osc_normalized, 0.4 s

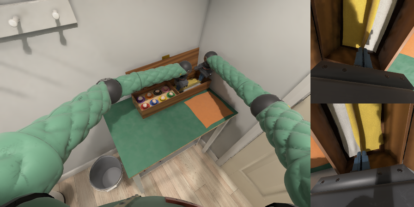R 1023 -331 66, 12 7 -99, 84 53 14, 2. L 907 -144 65, 11 8 -99, -84 -52 -13, 2. Base. Head 2 50. Camera 146 -2 812, 63 2 -77, 3 -100 0

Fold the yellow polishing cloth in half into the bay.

[-0.100, -0.061, -0.108, -0.065, 0.108, -0.011, 0.98, -0.102, -0.061, -0.111, -0.068, 0.092, 0.001, 1.00, 0.000, 0.000, 0.000, 0.000, 0.000]
